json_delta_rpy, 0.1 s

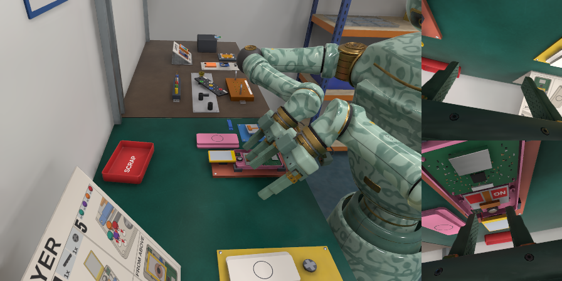R 503 -167 847, 61 -20 -77, 31 95 0, 40. L 574 -1 904, 67 -22 -71, 32 95 0, 92. Base. Camera 890 416 1338, -34 -76 -56, -92 39 4

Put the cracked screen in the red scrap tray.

{"right": {"position": {"x": 0.6, "y": -0.2, "z": -2.8}}}
